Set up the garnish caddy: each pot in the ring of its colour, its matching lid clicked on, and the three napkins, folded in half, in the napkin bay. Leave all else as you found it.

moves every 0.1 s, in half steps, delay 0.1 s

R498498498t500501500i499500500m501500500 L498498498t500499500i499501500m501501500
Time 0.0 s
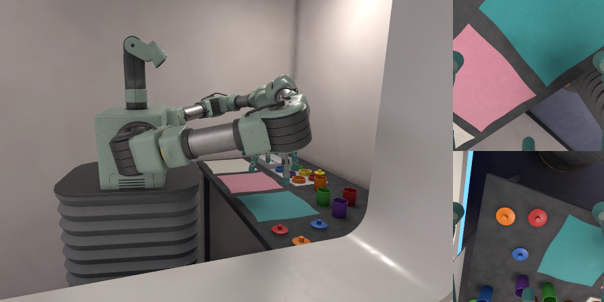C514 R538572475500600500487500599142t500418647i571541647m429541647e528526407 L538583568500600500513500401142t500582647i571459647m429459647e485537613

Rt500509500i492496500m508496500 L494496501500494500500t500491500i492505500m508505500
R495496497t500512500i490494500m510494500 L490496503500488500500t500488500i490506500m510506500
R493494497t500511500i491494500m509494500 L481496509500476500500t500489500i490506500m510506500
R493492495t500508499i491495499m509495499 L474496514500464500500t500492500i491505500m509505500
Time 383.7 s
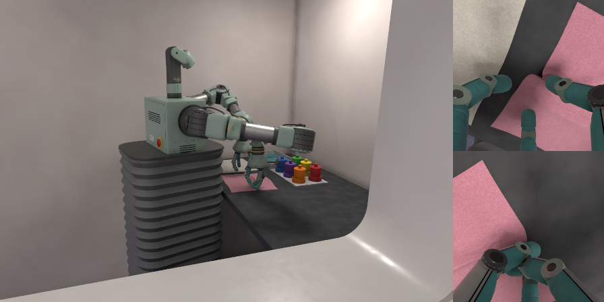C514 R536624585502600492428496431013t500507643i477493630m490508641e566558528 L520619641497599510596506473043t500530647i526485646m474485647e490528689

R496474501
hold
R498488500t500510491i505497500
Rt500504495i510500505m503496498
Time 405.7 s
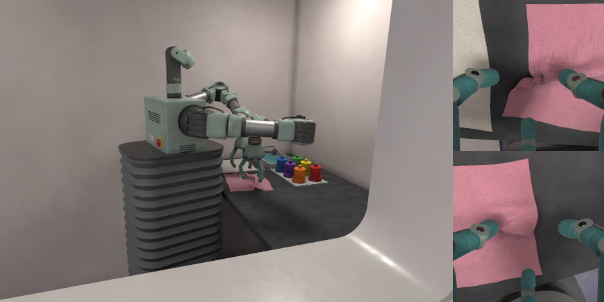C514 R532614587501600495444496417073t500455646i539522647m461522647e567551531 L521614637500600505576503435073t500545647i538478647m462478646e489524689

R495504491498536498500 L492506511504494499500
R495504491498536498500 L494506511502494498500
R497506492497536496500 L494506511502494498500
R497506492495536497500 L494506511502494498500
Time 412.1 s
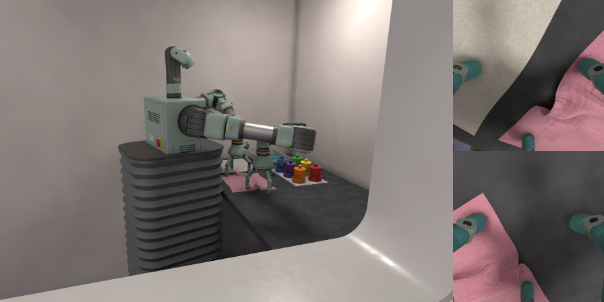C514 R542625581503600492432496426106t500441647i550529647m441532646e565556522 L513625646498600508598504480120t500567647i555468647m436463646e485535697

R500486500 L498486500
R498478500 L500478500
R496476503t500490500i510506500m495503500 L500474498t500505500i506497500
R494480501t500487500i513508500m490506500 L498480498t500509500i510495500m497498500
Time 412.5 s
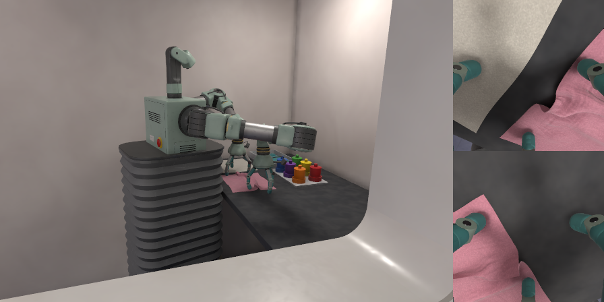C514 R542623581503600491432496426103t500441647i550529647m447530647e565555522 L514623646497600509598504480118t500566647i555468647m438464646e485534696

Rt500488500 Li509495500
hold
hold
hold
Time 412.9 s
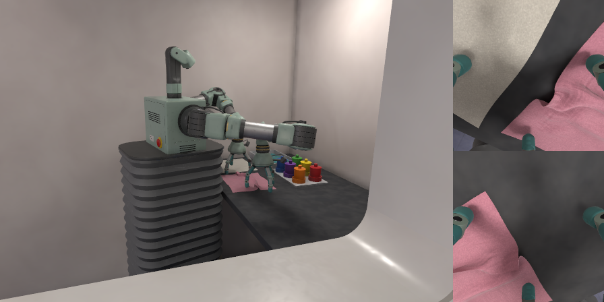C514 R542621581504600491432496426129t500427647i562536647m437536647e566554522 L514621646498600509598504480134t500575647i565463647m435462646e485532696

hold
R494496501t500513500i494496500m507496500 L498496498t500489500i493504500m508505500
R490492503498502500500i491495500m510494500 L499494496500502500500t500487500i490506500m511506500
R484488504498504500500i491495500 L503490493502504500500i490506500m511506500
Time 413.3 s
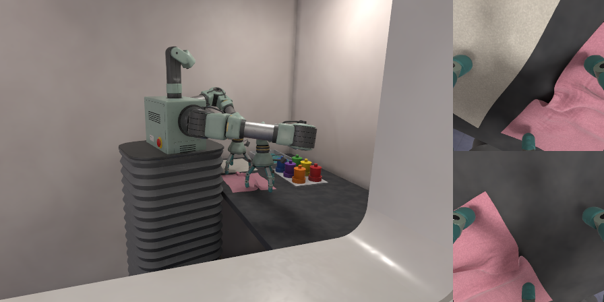C514 R541621581504600491432496426120t500433647i560535647m440534647e566554522 L514621646497600509598504480125t500570647i562465647m438465646e485532696

R481486507t500505499i491495499m510495499 L505486491502506500500t500494500i490506500m511506500
R479484507498504500500i491495500m510494500 L507484491502506502500t500497500i490506500m511507500
R477484507498504500500t500503500i491494500m510494500 L507484491502506502500t500497500i490506500m511507500
R477484505498506500500t500505500i490494500m511494500 L507484491502506502500t500495500i490506500m511506500
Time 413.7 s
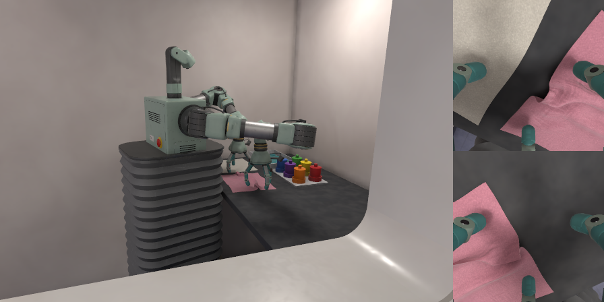C514 R539619582503599490431495428097t500441646i549528647m452528647e566554525 L515619644497599510597505477099t500561647i549472647m452472646e486531695

R475484506498506500500t500508500i490494500m510494500 L507484491502506500500t500492500i490506500m511506500
R475484506t500509500i490494500m510494500 L507484491502508500500t500491500i489506500m511506500
R475484508498504500500t500508500i490494500m510494500 L507484491t500491500i489506500m510506500
R479486507498504500500t500510500i489494500m509495500 L505486491502506500500t500492500i491505500m504502500
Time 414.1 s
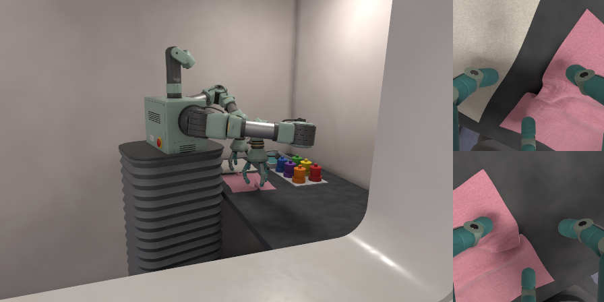C514 R535617583503599489429494430074t500450647i538522647m464521647e567553528 L516617643497599511596506473075t500552647i537479647m464479646e488528692

R485488506t500512500i495497500m505497500 L503490493t500489500i495502500m504502500
R488492504t500512500i495497500m504498500 Lt500488500i497502500m503502500
Rt500501499i497498499 L500496498500502500500t500495500m501501500
Rt500505499i489494497m510494497 Lt500496499i492505498m508505499
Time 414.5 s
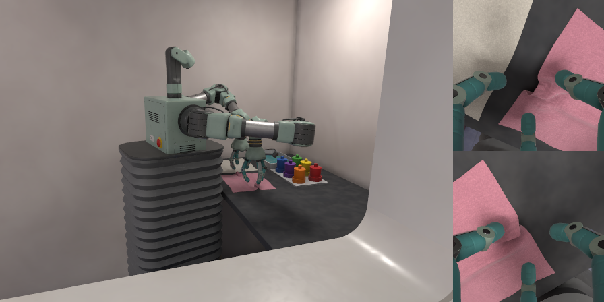C514 R533616584502599488428493431054t500463647i530517647m471517647e567553531 L517616642497599512596506472058t500539647i531482647m469482646e489527691

Rt500501500i498499500m502499500 Lt500496500i499500500m501501500
Rt500509499i492496498m508495498 Lt500494499i495503499m505503499
Rt500501500i504502501m496502501 Lt500488497i490506496m510506496
R498498498500502498500t500502501i504502501m496502501 Lt500499500i502499500m498499500
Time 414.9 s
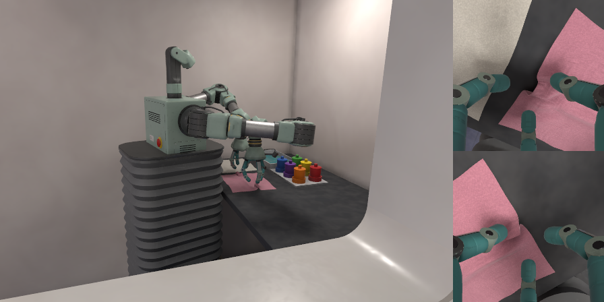C514 R533616584502599488428493431041t500467646i523513645m477513645e567553532 L518616642497599512595506471048t500534646i526485646m473485646e489527691

Li505497501m495497501
hold
R498498500500500500500
hold
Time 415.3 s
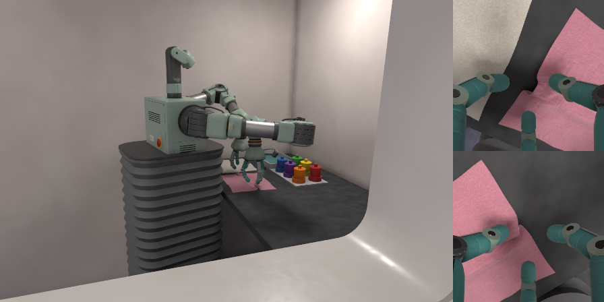C514 R533616584503599488427494432048t500467647i528516647m472516647e567553532 L518616642497599512595506471051t500534646i529484646m471483646e489527691

hold
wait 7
R496502501 L496502501
R496508501 L496508499
R496516503 L496516499
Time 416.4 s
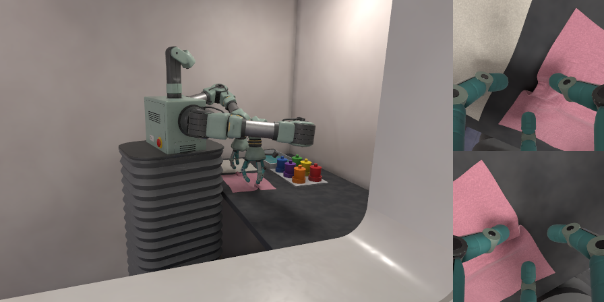C514 R533616584502599488427493432048t500468647i528516647m472516647e567553532 L518616642497599512595506471052t500534647i529483646m470483646e489527691

R496522503 L496522499
R498526502 L496526499
R496528501 L493528497
R496524501 L493524497
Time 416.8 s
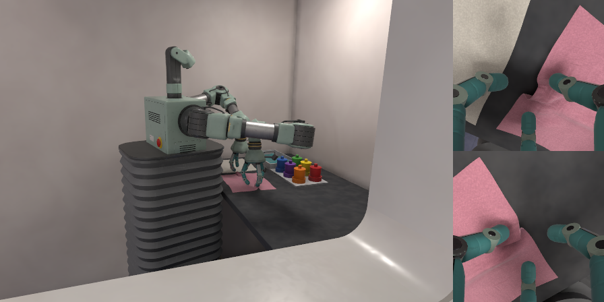C514 R533619585502599488427493432048t500468647i528516647m472516647e567555532 L517619642497599512596506471052t500534647i529483646m470483646e490530690

R496518501 L496518499500500500500
R498510500 L496510499
hold
R498500500
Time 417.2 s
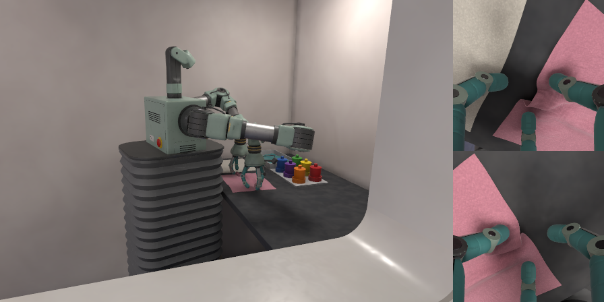C514 R533623585502599488427493432048t500468647i528516647m472516647e567558532 L517623641497599512595506471052t500534647i529483646m470483646e490533690

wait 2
L498500500
R496500501 L498502500
R498504500 L498504502
R498506498 L496506503
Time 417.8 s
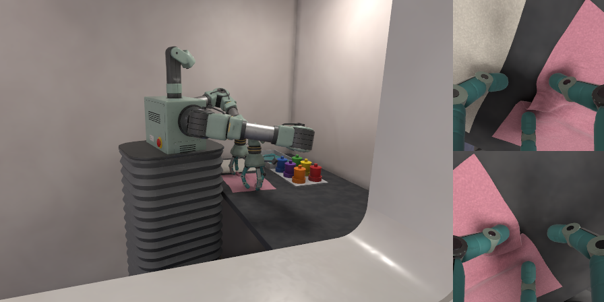C514 R533624585502599488427493432048t500468647i528516647m472516647e567558532 L517624641497599512595506471052t500534647i529483646m470483646e491533690

R498506498 L496506503
R498504498 L496506501
R498504498 L498506500
R498504498 L498506500
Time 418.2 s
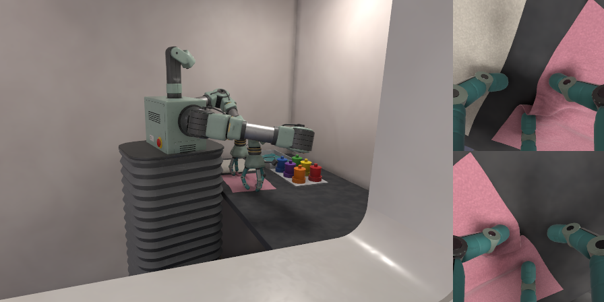C514 R533625585503599488427494432048t500468647i528516647m472516647e566559532 L517625641497599512595506471052t500534646i529483646m470483646e491534690

R498504498500500500500
Lm500500501
hold
Rt500500499 L496504501
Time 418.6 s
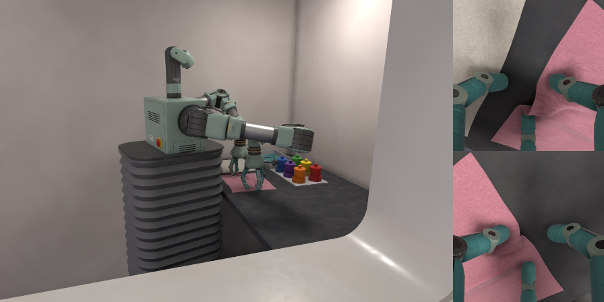C514 R533625585503599489427494432048t500468647i528516647m472516646e566559531 L517625641498599512596506471052t500533646i529483646m470482646e491534690

Lt500501501
Lm500501501
hold
Rm499501501 Lt500502501
Rt500500501
hold
Rm498501501 L498504500
Lt500502500
hold
Lm499500500
Rt500504500i496498500m502498501 Lt500497500i497502500m503502500
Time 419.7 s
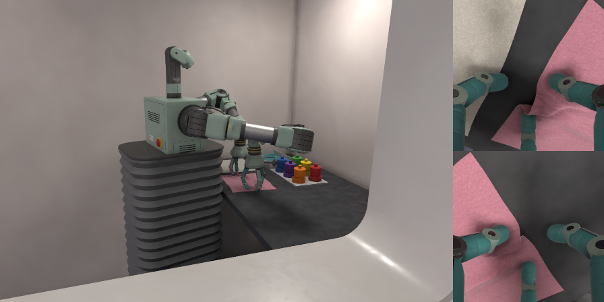C514 R533625585503599489427494432048t500468646i528516647m472516646e566559531 L517625641497599512596506471052t500534646i529483646m471483647e491534690

R496502501t500505500m504498500 L498504498t500496500i496502500m504503500
R496504503i495498500 Lt500496500
Rt500505500i495497500m504497500 L497504496t500495500i496502500m504503500
R499504504t500505500i496497500m504497500 L499504496t500495500i496502500m504503500
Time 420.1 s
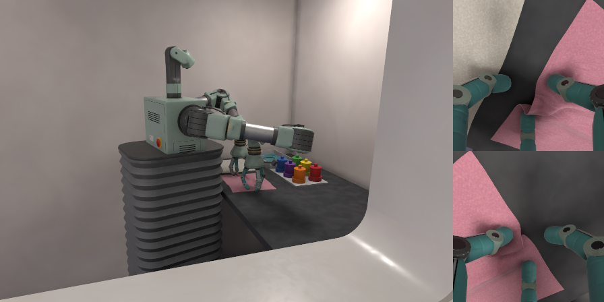C514 R533625585502599489427494432041t500472647i524514647m474516646e566559532 L517625641497599512596506471047t500532647i526485646m472483647e491534690

R497504505t500505500i496497500 L499504494t500495500m504504500
R497504505t500505500i495497500m499499500 Lt500495500i496502500m504504500
R497504505t500505500i495498500 L497506494t500495500m504504500
R497504505t500505500i495498500 L497506494t500495500i497502501m504504500
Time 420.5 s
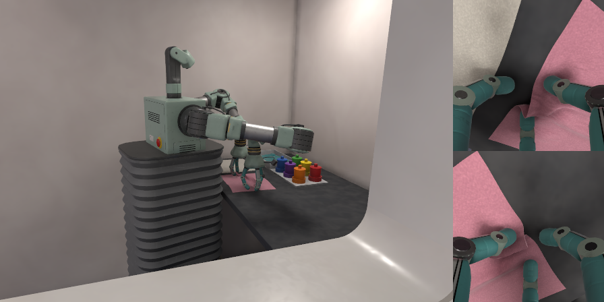C514 R532625586502599489427494432034t500476647i519511647m476517647e566559532 L517625640498599512596506471038t500527647i522487646m476484647e491534690

R495504505t500505500i495497500 L497506494t500494500i496502501m504504500
R495504505t500506500i495497500 L497506494t500495500i496502500m504505500
R495504505t500506500i495497500 L497506494t500494500i495503500m504505500
R493504505t500506500i495497500 L495506495t500494500i495503500m504505500
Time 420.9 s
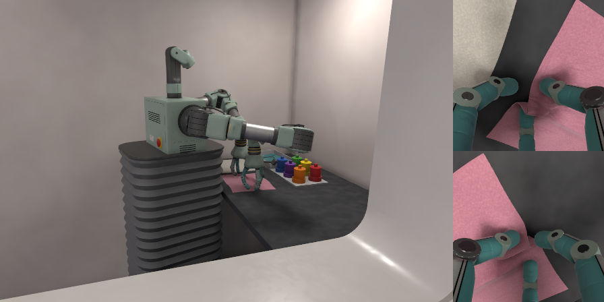C514 R533625586503599489427495432026t500481647i513508647m476517646e566559533 L518625640498599512596506471029t500522647i518489647m480486647e492534689

R493506505t500506499i495497499 L495506493t500497500i495503500m504505500
R493506505t500506499i495497499 Lt500500499i495503500m504505500
Rt500506500i495497500 L493508495i495503500m504505500
Rt500505500 Li495503500m504505500
